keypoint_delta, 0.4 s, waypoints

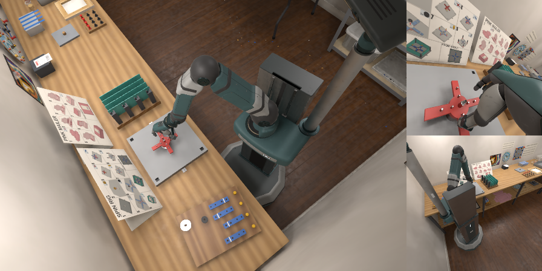R -309 1176 549, -2 100 -9, -97 0 23, 48, tips 15 3 124, 15 90 126, 6 43 74. Base. Camera 2100, -7 90 42, 100 8 0

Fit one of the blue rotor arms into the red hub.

R505502450484501523518500499t500513500i500487500m500500499 B500500500
